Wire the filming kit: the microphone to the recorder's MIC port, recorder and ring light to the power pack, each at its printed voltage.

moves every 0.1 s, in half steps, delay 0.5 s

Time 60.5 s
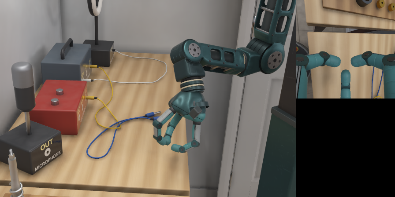C526 R518644471458586470419479555022t500481636i517510636m483510636e587601528

B500500492
B500500479
R499500501 B500500463
B500500450
B500500439
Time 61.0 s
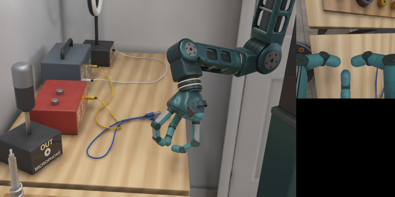C526 R518644471461587470419483556022t500481636i517510636m483510636e584600527

B500500431
R499500501500502500500 B500500425
B500500423
B500500425
B501500430
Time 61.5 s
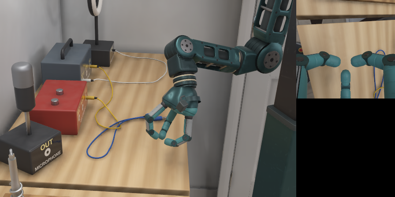C526 R513644481457587475426483565022t500481636i517510636m483510636e586600529

B501500438
B500500449
R501500499 B500500462
B500500477
B502500493
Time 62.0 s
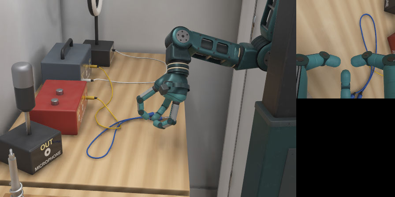C526 R507644508452587488449483584022t500481636i517510636m483510636e591600533

R499500499501498501500 B510500510
B524501525
B540501538
R501500510 B552502547
B559503554
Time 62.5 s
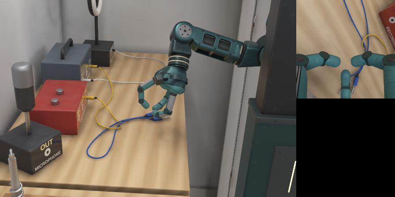C526 R507644519451587494459483590022t500481636i517510636m483510636e594600534

B562503559
B560503556
R497502494 B553502551
B543502541
B529501528
